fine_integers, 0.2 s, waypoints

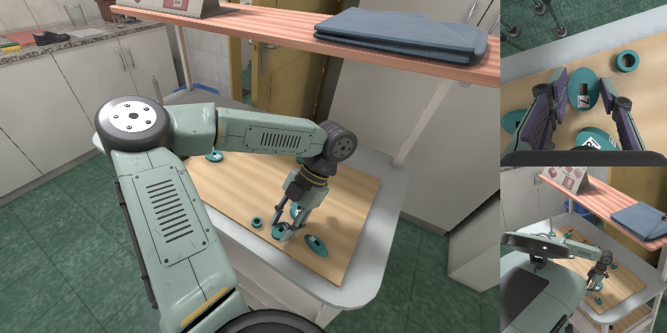R 550 7 40, -34 30 -89, 65 76 0, 40. Base. Head 13 44. Camera 236 18 537, 71 16 -69, 22 -97 0
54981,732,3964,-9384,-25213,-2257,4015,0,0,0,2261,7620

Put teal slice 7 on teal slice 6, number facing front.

55034,950,5664,-9496,-25176,-2284,3454,5,11,1,2261,7620
